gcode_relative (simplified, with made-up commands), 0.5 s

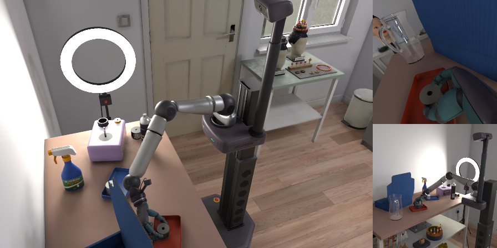R 543 431 1034, -64 50 -58, 61 79 0, 48, tips 17 14 125, 24 77 126, 7 77 125, -10 43 56, -22 42 51. Base. Camera 736 1144 2120, -30 -75 -59, -93 36 2

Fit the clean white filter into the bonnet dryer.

G91 G1 X18.4 Y-21.6 Z53.1 A-0.6 B-0.5 C-4.0 S77.8
M100 (thumb) -1.2 -13.7 0.1
M100 (index) -0.5 15.9 -0.4
M100 (middle) -0.5 15.9 -0.4
M100 (ring) 0.4 -2.0 7.6
M100 (little) -0.3 -0.8 5.7
